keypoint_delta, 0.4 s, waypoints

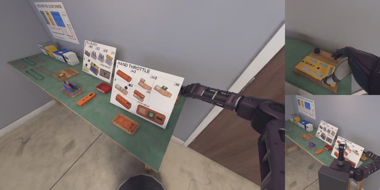R 229 470 494, -43 86 26, 52 0 86, 69, tips 13 -1 104, 20 80 105, 5 80 105, -8 34 56, -18 33 50. Base. Camera 527, 0 70 72, 100 0 0

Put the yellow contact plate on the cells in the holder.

R474532509505503503501502495t500500500m500500500r500500499l500500500 B500500500
